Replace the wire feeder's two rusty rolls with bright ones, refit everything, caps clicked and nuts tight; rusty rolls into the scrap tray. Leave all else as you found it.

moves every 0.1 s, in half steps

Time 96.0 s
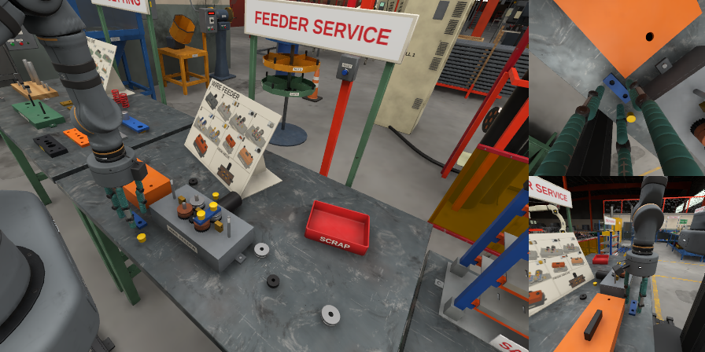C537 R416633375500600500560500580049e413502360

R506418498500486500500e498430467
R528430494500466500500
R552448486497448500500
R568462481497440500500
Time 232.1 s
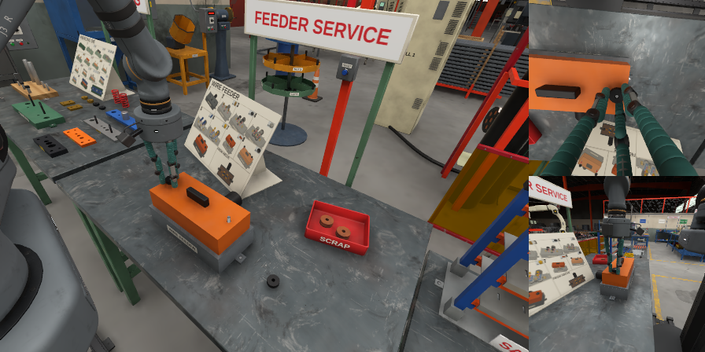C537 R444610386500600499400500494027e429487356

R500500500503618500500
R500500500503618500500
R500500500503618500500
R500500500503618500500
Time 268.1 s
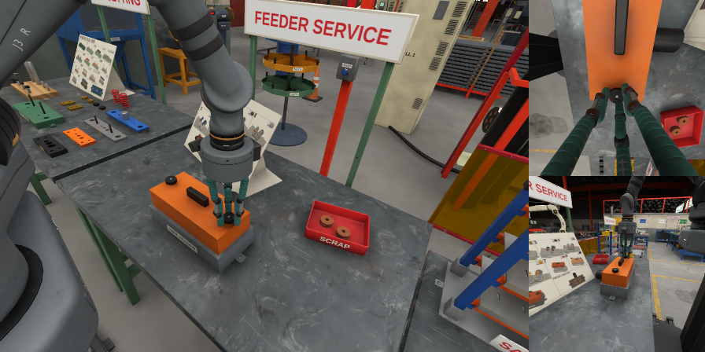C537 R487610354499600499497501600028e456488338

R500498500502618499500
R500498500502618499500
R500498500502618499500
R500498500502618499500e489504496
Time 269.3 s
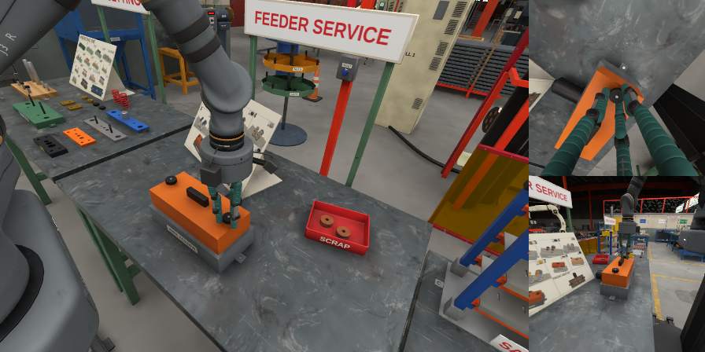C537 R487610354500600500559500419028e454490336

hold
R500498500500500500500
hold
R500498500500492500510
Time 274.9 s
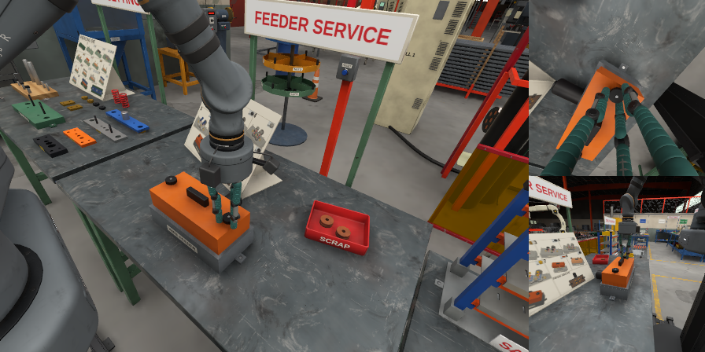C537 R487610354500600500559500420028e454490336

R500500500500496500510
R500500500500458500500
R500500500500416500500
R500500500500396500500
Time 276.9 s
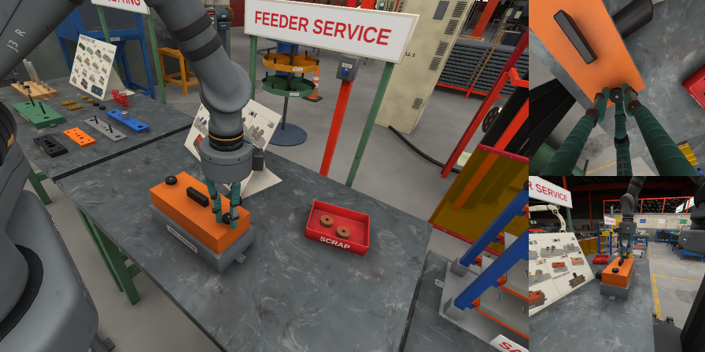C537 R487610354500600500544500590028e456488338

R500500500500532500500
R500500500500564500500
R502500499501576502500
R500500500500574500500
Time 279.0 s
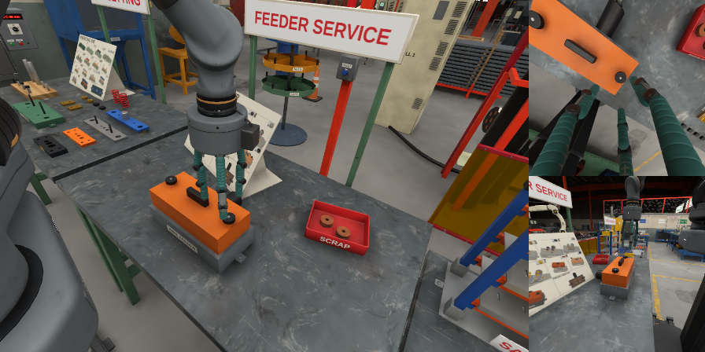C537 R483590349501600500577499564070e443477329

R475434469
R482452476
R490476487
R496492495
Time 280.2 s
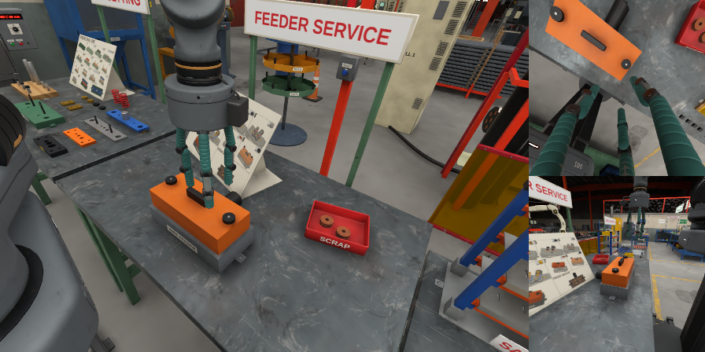C537 R479579344500600500577500564070e434472324

hold
hold
hold
hold
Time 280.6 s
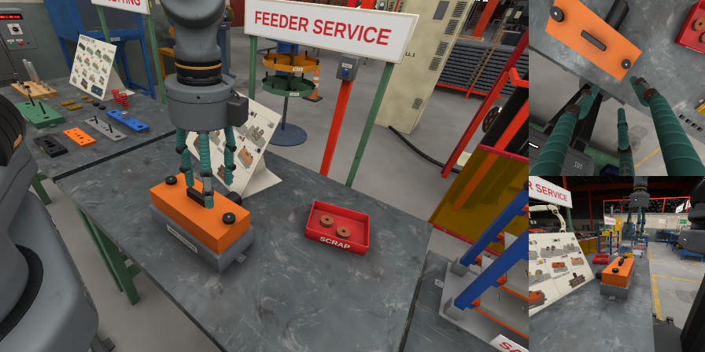C537 R479579344500600500577500564070e434472324

done
